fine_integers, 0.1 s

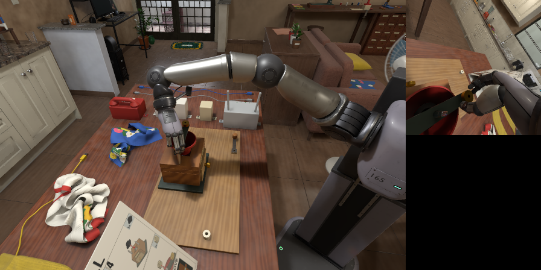R 434 -491 1062, 1 1 -100, 45 89 1, 29, tips 13 18 105, 20 60 105, 5 60 105, -8 34 55. Base. Camera 713 -104 1501, -54 -54 -65, -70 72 -1
43429,-49109,106238,7232,30533,109,2869,1253,1849,10492,1961,6006,10499,501,5950,10541,-812,3403,5522,0,0,0

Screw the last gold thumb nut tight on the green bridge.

43468,-49160,106241,7555,30417,3,738,1253,2476,10492,1961,5589,10560,501,5422,10542,-810,3403,5532,0,1,1
